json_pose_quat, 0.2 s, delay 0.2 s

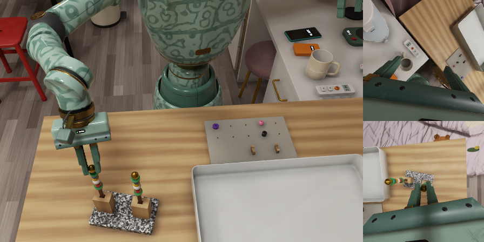R 640 -443 232, 37 -4 -93, -7 -100 1, 15. L 338 412 280, 43 -3 -90, 38 -90 22, 110. Base. Camera 1078 -372 874, -61 19 -77, 30 95 0
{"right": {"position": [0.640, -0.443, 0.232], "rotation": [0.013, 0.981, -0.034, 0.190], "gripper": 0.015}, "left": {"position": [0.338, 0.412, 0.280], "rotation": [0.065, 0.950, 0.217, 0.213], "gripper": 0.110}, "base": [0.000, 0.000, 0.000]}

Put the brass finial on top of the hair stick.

{"right": {"position": [0.640, -0.442, 0.225], "gripper": 0.000}}
